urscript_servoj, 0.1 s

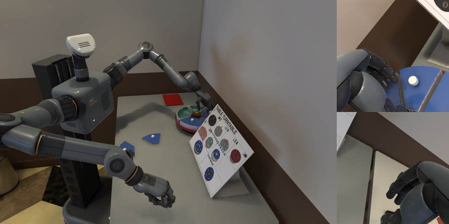R joints 110 105 -123 116 74 -28 37, 600 -396 203, 16 2 -99, 98 12 16, 26, tips 16 25 123, 25 68 124, 6 68 124, -13 40 67. L joints 113 87 -132 105 79 -28 47, 631 380 153, 0 -1 -100, -100 1 0, 39, tips 17 -19 124, 26 -75 124, 6 -75 124, -13 -40 66. Torso joints 567. Base. Camera 752 -849 841, -24 83 -51, 96 29 2
servoj([1.9256, 1.8250, -2.1452, 2.0228, 1.2965, -0.4933, 0.6387]) # right
rq_move(186) # right
set_thumb([0.016, 0.025, 0.123]) # right
set_index([0.025, 0.068, 0.124]) # right
set_middle([0.006, 0.068, 0.124]) # right
set_ring([-0.013, 0.040, 0.067]) # right
servoj([1.9687, 1.5261, -2.3045, 1.8411, 1.3843, -0.4971, 0.8133]) # left
rq_move(151) # left
set_thumb([0.017, -0.019, 0.124]) # left
set_index([0.026, -0.075, 0.124]) # left
set_middle([0.006, -0.075, 0.124]) # left
set_ring([-0.013, -0.040, 0.066]) # left
set_torso([0.567])
set_base([0.000, 0.000, 0.0000])

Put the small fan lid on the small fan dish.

servoj([1.9260, 1.8248, -2.1451, 2.0212, 1.2988, -0.4926, 0.6362]) # right
set_index([0.026, 0.068, 0.124]) # right
servoj([1.9081, 1.5690, -2.2035, 2.0064, 1.0845, -0.6873, 1.2348]) # left
set_index([0.026, -0.074, 0.124]) # left
set_middle([0.006, -0.074, 0.124]) # left
set_base([0.000, 0.000, 0.0001])
